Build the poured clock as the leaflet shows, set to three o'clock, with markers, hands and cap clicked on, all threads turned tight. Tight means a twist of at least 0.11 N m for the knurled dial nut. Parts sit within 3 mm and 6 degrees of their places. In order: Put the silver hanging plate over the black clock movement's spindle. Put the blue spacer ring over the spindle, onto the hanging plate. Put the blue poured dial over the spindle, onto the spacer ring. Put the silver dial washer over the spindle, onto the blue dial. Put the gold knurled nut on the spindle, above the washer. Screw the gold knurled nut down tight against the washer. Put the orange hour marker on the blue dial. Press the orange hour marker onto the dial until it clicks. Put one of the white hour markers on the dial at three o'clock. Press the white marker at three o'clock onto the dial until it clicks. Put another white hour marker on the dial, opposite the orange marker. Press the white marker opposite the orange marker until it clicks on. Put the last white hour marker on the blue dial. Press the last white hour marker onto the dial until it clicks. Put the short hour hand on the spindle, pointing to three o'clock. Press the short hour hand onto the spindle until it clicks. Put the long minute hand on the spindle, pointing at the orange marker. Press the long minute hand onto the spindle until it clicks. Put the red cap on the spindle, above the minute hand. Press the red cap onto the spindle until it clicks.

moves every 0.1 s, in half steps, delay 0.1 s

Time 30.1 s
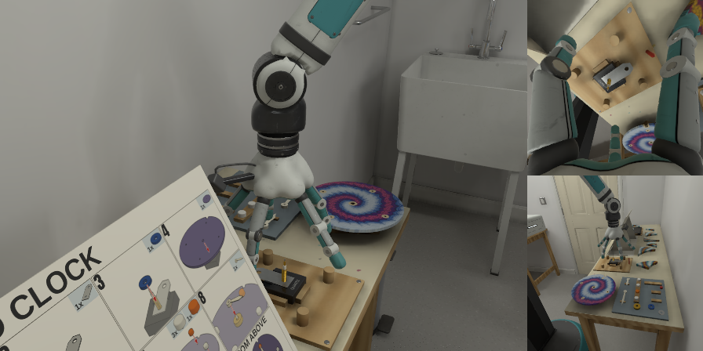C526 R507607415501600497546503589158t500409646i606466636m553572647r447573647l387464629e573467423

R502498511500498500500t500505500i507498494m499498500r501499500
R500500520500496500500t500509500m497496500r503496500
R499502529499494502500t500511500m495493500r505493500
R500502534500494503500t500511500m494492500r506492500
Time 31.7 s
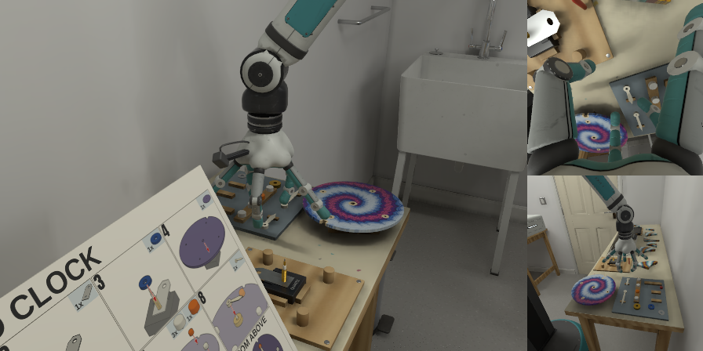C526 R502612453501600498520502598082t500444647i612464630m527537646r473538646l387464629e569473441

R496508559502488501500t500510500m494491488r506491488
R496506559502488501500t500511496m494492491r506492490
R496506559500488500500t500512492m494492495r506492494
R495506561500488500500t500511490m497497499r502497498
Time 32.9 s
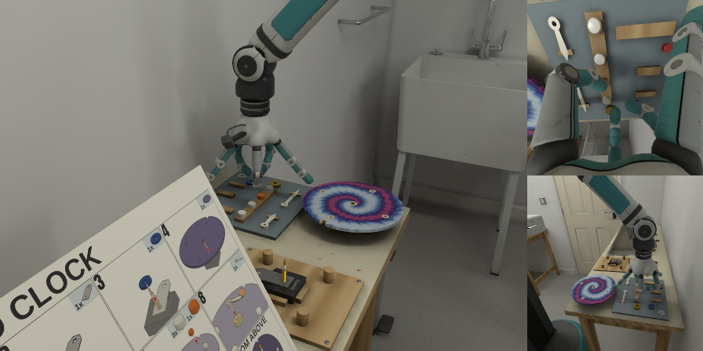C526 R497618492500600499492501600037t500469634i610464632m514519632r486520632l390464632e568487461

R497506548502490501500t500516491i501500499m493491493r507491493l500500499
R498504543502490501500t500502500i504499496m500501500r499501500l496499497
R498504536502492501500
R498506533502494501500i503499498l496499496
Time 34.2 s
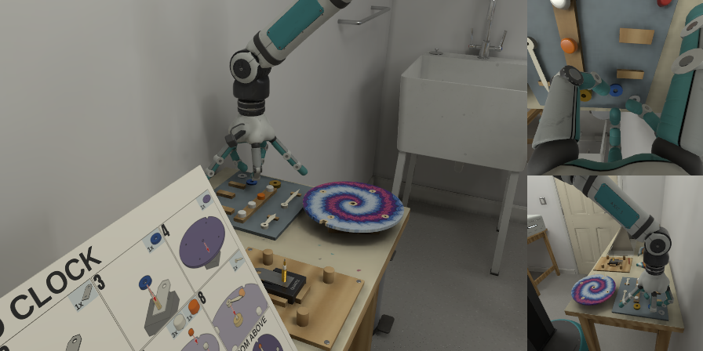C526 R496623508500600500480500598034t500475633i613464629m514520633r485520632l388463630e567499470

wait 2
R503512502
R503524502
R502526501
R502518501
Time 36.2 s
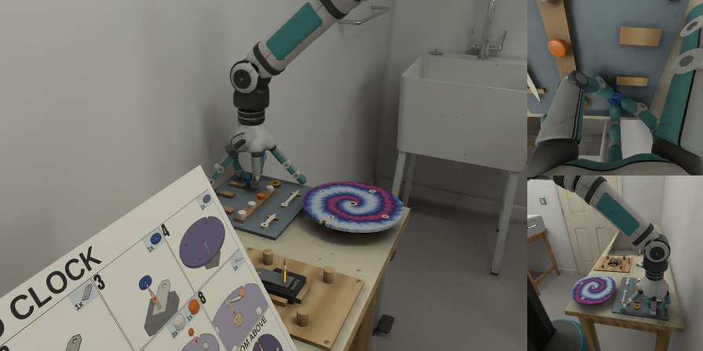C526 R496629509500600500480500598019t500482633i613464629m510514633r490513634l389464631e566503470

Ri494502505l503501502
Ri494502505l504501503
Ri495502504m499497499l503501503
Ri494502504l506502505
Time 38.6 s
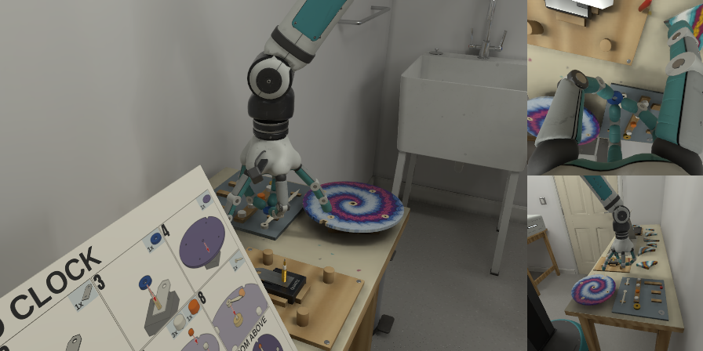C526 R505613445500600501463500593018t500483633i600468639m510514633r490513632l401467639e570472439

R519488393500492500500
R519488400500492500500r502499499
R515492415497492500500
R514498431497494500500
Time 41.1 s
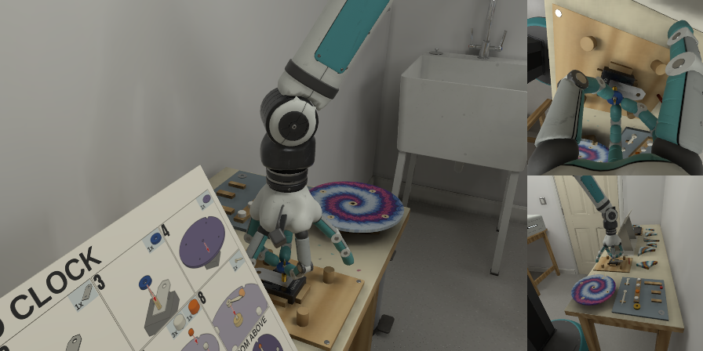C526 R509618412500600500455500589018t500483633i600468639m510514633r491515633l401467639e569473420

hold
hold
Rm498498499r501497499
hold
hold
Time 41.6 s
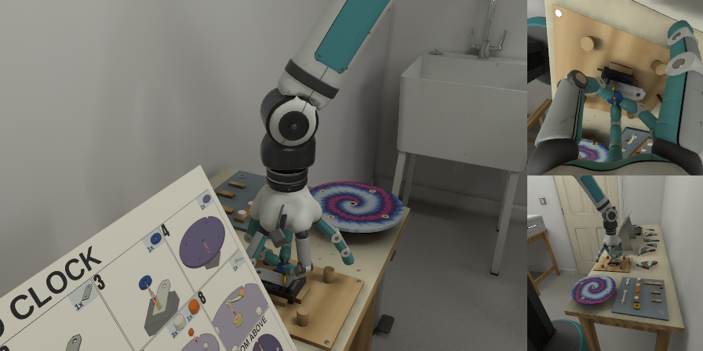C526 R509618412500600500455500589018t500483633i600468639m510514633r491514633l401467639e569473420

R503498500
R501500498
R503510500
R503520500r501497497
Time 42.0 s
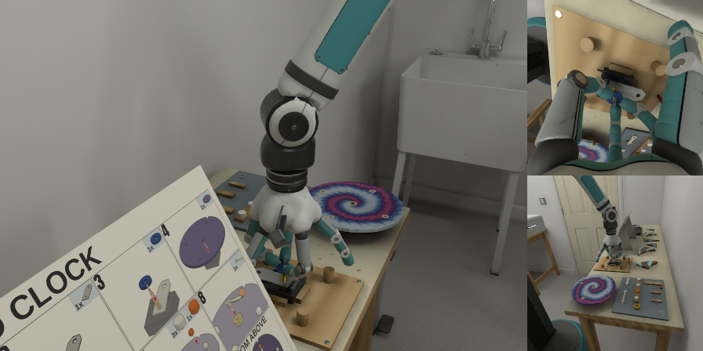C526 R509619412500600500455500589018t500483633i600468639m509514633r491514633l401467639e569473419

R502524501
R502520501
R503512502
hold
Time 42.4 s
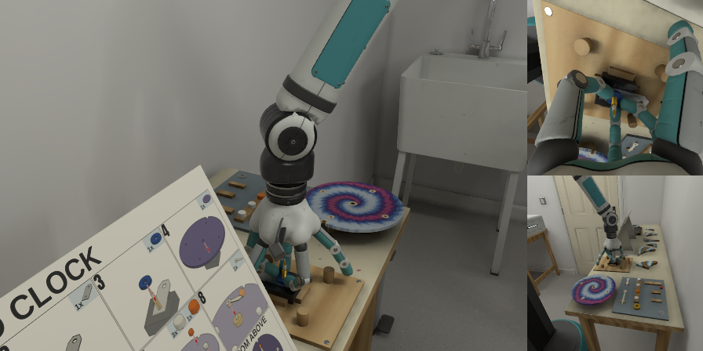C526 R509624412500600500455500589018t500483633i600468639m509514633r490514633l401467639e567476419

hold
R503498500t500502499m500498499
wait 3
Rt500501499m500499499r501499499
Rt500500499m499500500r500500501
Rt500499500m500501500r500501500
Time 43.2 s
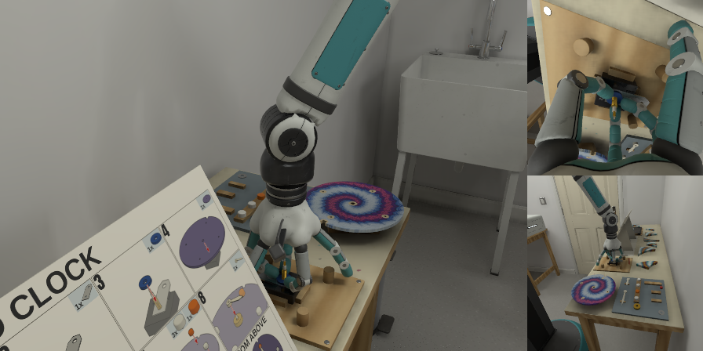C526 R509624412500600500455500589018t500482633i600468639m510513633r490514632l401467639e567477419

Rr499501500
Rt500498500m501502500
Rt500496500i506498496m503504500r497504500l494498496
Rt500495500i509497494m504505500r497504500l492498494
Ri509497493l491497494
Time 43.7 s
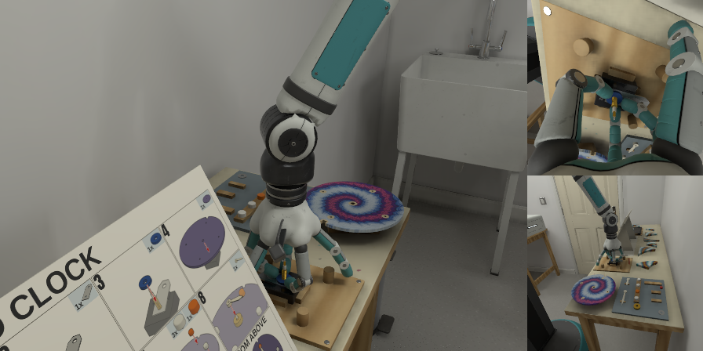C526 R509624412500600500455500589022t500480632i601467638m510515633r489515633l400467638e567477419

Ri507498494l493498495
Rl494498496
Rl497499497
hold
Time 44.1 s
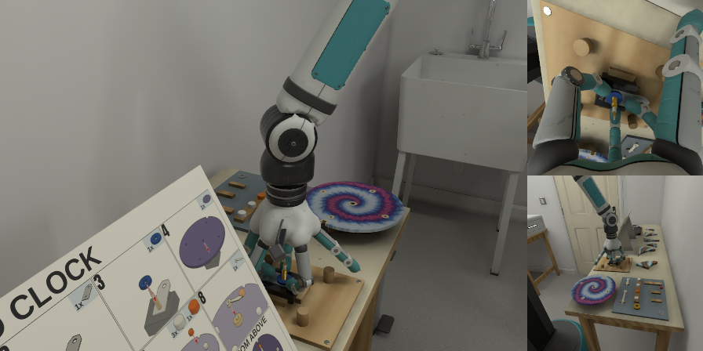C526 R509624412500600500455500589031t500477632i608465633m513519633r487519633l389464630e567477419

Rl498500498
Rl497499498
Rl498499498
R502488501l498499498
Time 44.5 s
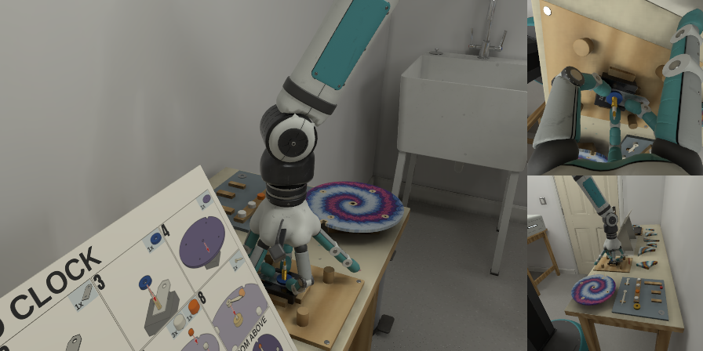C526 R509624412500600500455500589031t500476633i609465633m513519633r487519633l389464631e567477419

R502472501
R504454501l499500499
R504442501
R503436500
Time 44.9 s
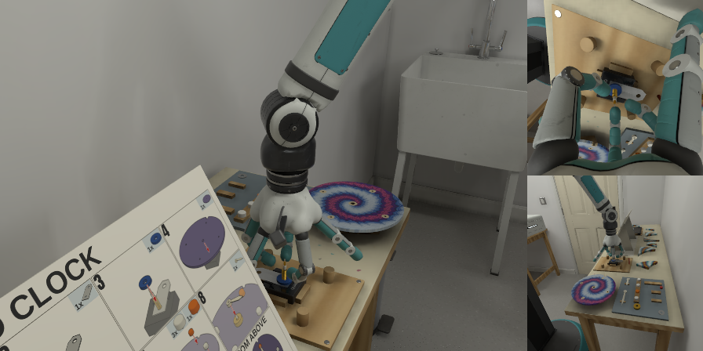C526 R509617412500600500455500589031t500476633i609465633m513519633r487519633l388463630e569473419

R503440500
R502456501
R502478501
hold
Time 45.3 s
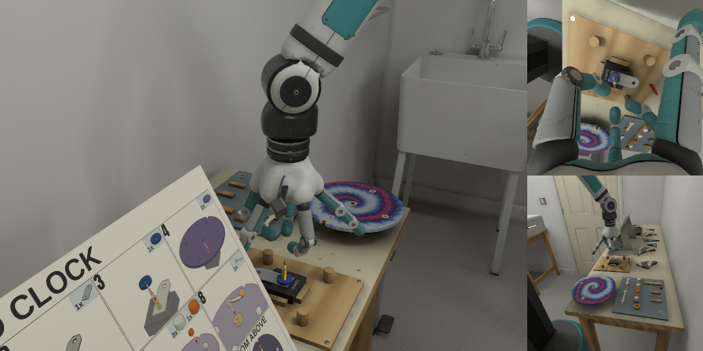C526 R509606412500600500455500589031t500476633i609465633m513519633r487519633l387463629e574465420

hold
Rt500488506m495493502r506492501l501500500
Rt500458512i492502506m505506506r490513507l510503508
Rt500462513m506508507r488517508l521507515
Rt500468509i479507514m509511507r487517508l522507514
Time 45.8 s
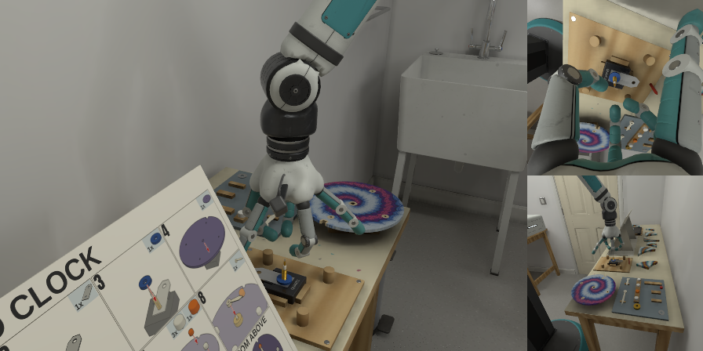C526 R509606412500600500455500589037t500462640i607465635m512517636r488517635l390464631e575465420

Rt500476504i478507512m506508506r487518505l522507512
Rt500476501i481506509m505506505r489516504l523508510
Rt500480498i488504505m504506505r490514503l524508508
Ri497501501m503504503r492510502l524508506
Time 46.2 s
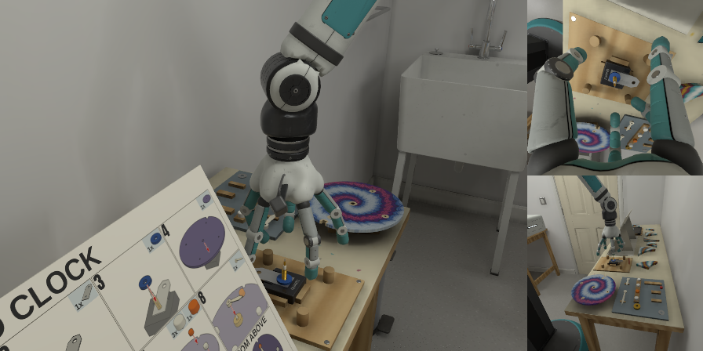C526 R509606412500600500455500589094t500421649i581474651m521529644r471540644l416473647e575465420

Rt500495498r494508502l525508504
Rt500497499r495507502l525508501
Rt500499500r495507502l525508499
Rr495507501l524508497
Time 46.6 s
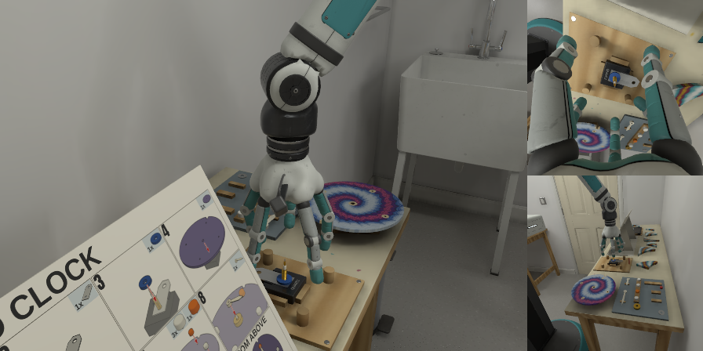C526 R509606412500600500455500589114t500409646i573476653m524533647r462552647l446482654e575465420

R503496502499496502500r495507501l524508495
R506490505504480505500r495507501l523507493
R511484508509460512500r495507500l522507491
R522484521512440514500r495507499l521507489
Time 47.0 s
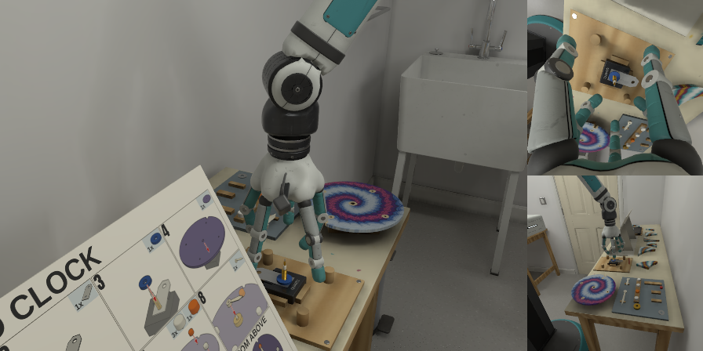C526 R510606412499600501449498586122t500409647i573476653m524533647r456561648l474492649e575464420

R532488538515426513500r495507499l520507488
R541492550518418513500t500499500r495507499l518506488
R543496554518414513500r496505499l516505489
R545496553516416512500r498503499l513504490
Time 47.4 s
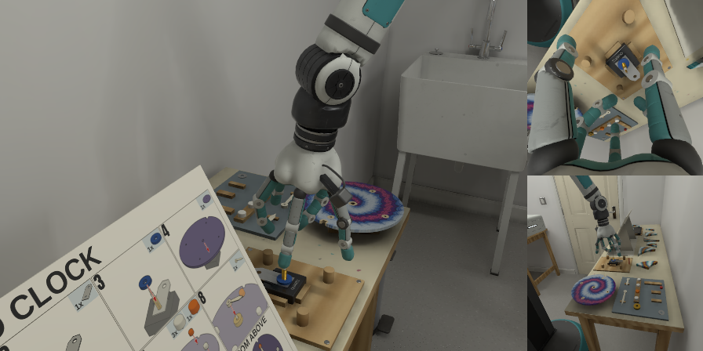C526 R515603420485599508413483547130t500409647i573476653m524533647r449570647l499500636e582457422

R544496555516418509500
R544496555516420509500
R543494554513426509500
R534494542508444509500
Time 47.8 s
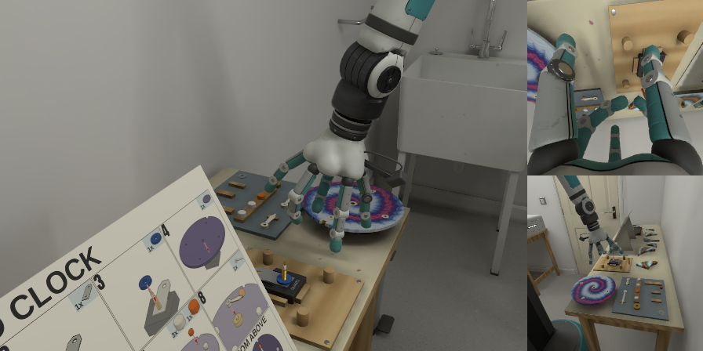C526 R524603431473596506405474484133t500408647i573476653m524533647r447573647l511504627e587452428

R525496531505462506500
R519498524506470505500
R518496523505472506500
R523496527506468509500
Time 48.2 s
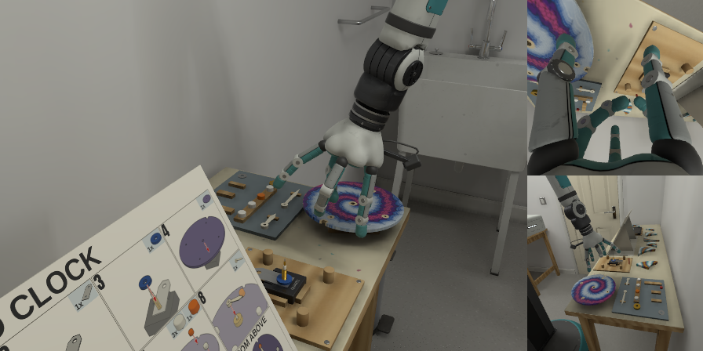C526 R530602439467594500418471451133t500408647i573476653m524533647r447573647l511504626e591449434

R534496542509454512500
R541496552509442514500
R545496558509438519500
R545496558509440522500
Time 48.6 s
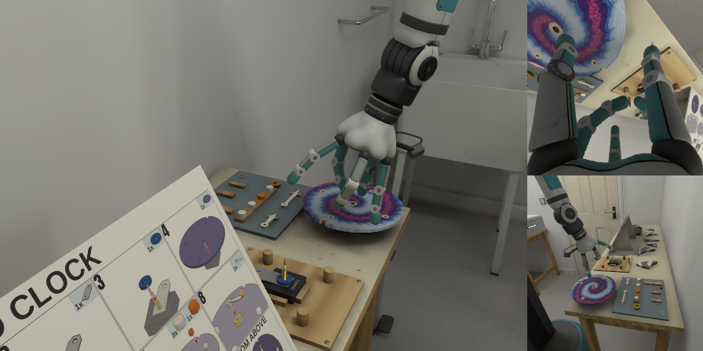C526 R536602447460591493442468425133t500408647i573476653m524533647r447573647l511504626e594448443

R544496555508444523500
R544498555509448524500
R543498556512450528500
R545496558511452533500
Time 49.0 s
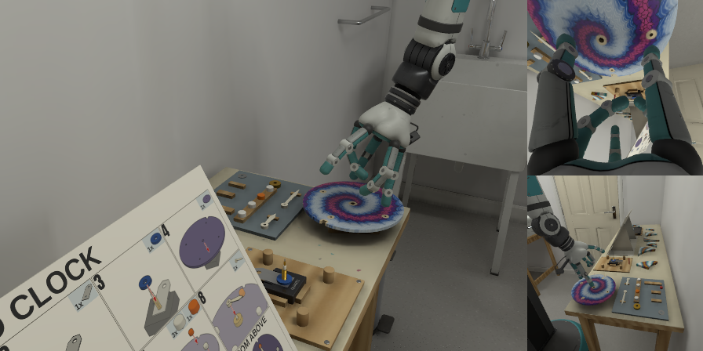C526 R545601459450584479485468407133t500408647i573476653m524533647r447573647l511504626e598450458

R546496556511452535500
R544498555512454538500
R544498555515456541500
R543498556517456545500
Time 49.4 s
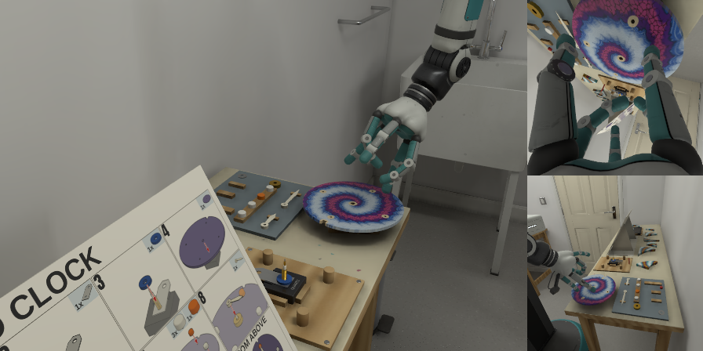C526 R554600471440572465527478406133t500408647i573476653m524533647r447573647l511504626e605456476

R544498555522454548500
R541506552522456548500
R534526545520458544500
R527548535514462538500
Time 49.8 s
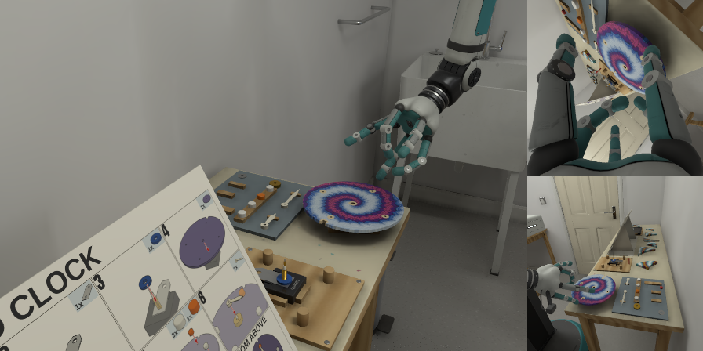C526 R563600482431555453560507421133t500408647i573476653m524533647r447573646l511504626e615466493

R514560518508472526500
R505562506504482515500
R500552500501490508500
R501536498499494504500
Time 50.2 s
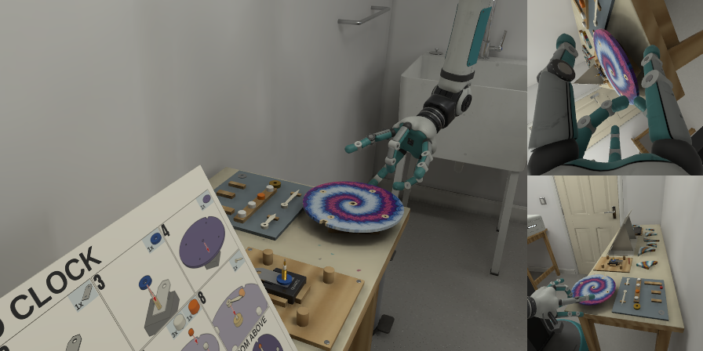C526 R566612487433544441573527437133t500408647i573476653m524533647r447573646l511504626e616485505

R501516498
hold
hold
hold
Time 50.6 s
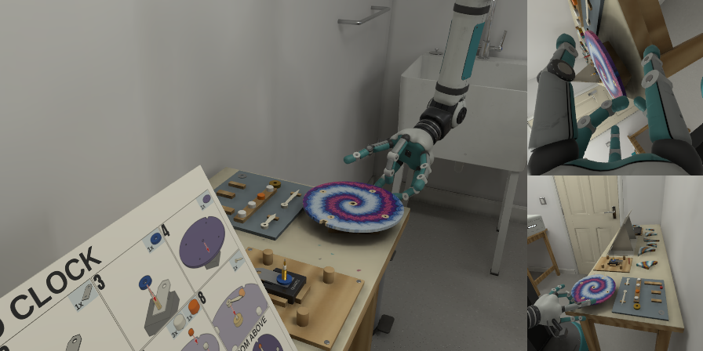C526 R566617487433542438574528439133t500408647i574476653m524533647r447573646l511504626e615491507

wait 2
R500500497
hold
R500498497
hold
